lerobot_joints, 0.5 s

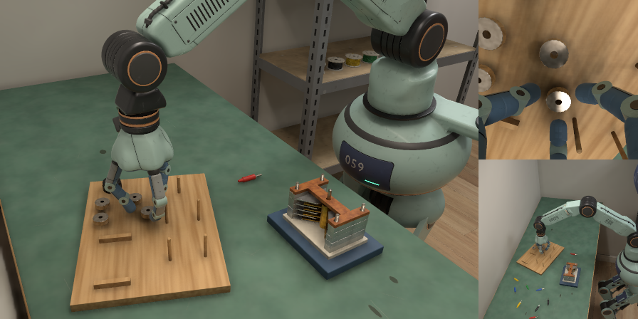R joints 8 42 71 2 57 -151, 586 -83 39, 0 0 -100, -79 61 0, 38, tips 0 -27 147, 23 14 147, -23 14 147. Torso joints 223. Base. Camera 890 457 497, -59 -62 -52, -74 67 3
{"j1.pos": 7.9, "j2.pos": 42.0, "j3.pos": 71.5, "j4.pos": 1.7, "j5.pos": 56.7, "j6.pos": -151.0, "grip.pos": 27, "thumb_x.pos": 0.0, "thumb_y.pos": -27.3, "thumb_z.pos": 146.5, "index_x.pos": 23.1, "index_y.pos": 13.7, "index_z.pos": 146.7, "middle_x.pos": -23.2, "middle_y.pos": 13.6, "middle_z.pos": 146.9, "t1.pos": 223.3, "forward.pos": 0.0, "left.pos": 0.0, "turn_left.pos": 0.0}

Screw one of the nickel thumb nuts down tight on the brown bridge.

{"j1.pos": 7.9, "j2.pos": 42.8, "j3.pos": 71.7, "j4.pos": 1.8, "j5.pos": 55.5, "j6.pos": -151.1, "grip.pos": 21, "thumb_x.pos": 0.0, "thumb_y.pos": -22.3, "thumb_z.pos": 146.5, "index_x.pos": 19.4, "index_y.pos": 11.5, "index_z.pos": 146.6, "middle_x.pos": -18.4, "middle_y.pos": 10.4, "middle_z.pos": 146.7, "t1.pos": 223.3, "forward.pos": -0.1, "left.pos": 0.2, "turn_left.pos": 0.0}
